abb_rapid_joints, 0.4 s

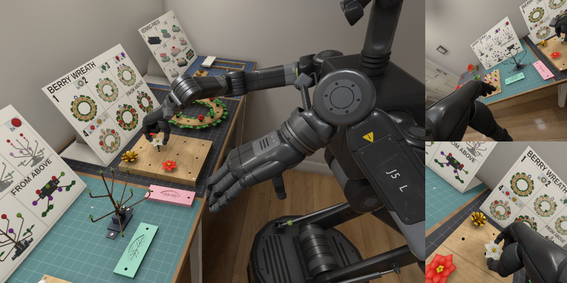R joints 78 18 -60 84 32 -96 65, 629 -87 69, 0 0 -100, 96 -28 0, 19, tips 15 23 124, 15 70 125, 6 43 70, -10 40 62, -20 39 56. L joints 101 77 -50 122 88 -100 43, 402 338 271, 0 0 -100, -100 0 0, 96, tips 15 12 123, 21 -106 124, 4 -106 125, -13 -107 122, -28 -104 102. Torso joints 196. Base. Camera 480 663 633, -4 -80 -61, -100 4 2
T_ROB_R: MoveAbsJ [78.1,17.9,-60.2,84.4,31.9,-96.1,65.2], vmax, fine, tool0;
T_ROB_R: g_MoveTo 18.5;
T_ROB_R: Set_thumb [14.6,22.9,124.0];
T_ROB_R: Set_index [15.0,69.5,125.0];
T_ROB_R: Set_middle [6.3,43.4,70.2];
T_ROB_R: Set_ring [-9.6,40.4,62.4];
T_ROB_R: Set_little [-20.5,38.8,56.0];
T_ROB_L: MoveAbsJ [101.3,76.8,-49.7,122.3,87.5,-100.0,42.6], vmax, fine, tool0;
T_ROB_L: g_MoveTo 96.0;
T_ROB_L: Set_thumb [15.1,12.0,123.1];
T_ROB_L: Set_index [21.1,-105.7,124.2];
T_ROB_L: Set_middle [4.0,-106.2,125.3];
T_ROB_L: Set_ring [-12.5,-106.9,121.5];
T_ROB_L: Set_little [-28.1,-104.4,102.2];
Set_torso [196.1];
Set_base [0.0,0.0,0.0];

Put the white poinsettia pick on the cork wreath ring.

T_ROB_R: MoveAbsJ [80.3,26.2,-56.3,89.7,37.0,-98.5,60.9], vmax, fine, tool0;
T_ROB_R: g_MoveTo 3.2;
T_ROB_R: Set_thumb [15.3,34.5,121.6];
T_ROB_R: Set_index [16.3,58.2,122.6];
T_ROB_R: Set_middle [6.4,43.4,66.1];
T_ROB_R: Set_ring [-9.5,40.3,58.4];
T_ROB_R: Set_little [-20.4,38.9,53.1];
T_ROB_L: MoveAbsJ [101.3,76.7,-49.7,122.3,87.4,-100.0,42.7], vmax, fine, tool0;
Set_base [-0.1,0.0,0.0];
